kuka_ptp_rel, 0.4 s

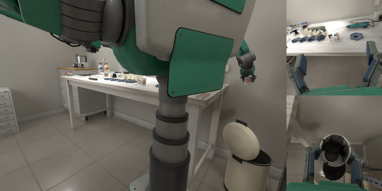R joints 144 39 -80 123 151 -42 46, 62 -833 871, 10 -73 -68, -99 -13 0, 42. L joints 121 61 57 142 -6 16 106, 412 96 1053, 48 -86 -19, -87 -49 2, 116. Torso joints 235. Base. Camera -339 353 974, 81 -53 -23, -55 -84 1

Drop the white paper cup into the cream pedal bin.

R: PTP_REL {A1 0.00, A2 0.12, A3 0.02, A4 -0.15, A5 -0.04, A6 0.06, A7 0.03}
R: GRIP(41.6)
L: PTP_REL {A1 0.04, A2 -0.16, A3 0.01, A4 0.01, A5 0.06, A6 0.14, A7 0.02}
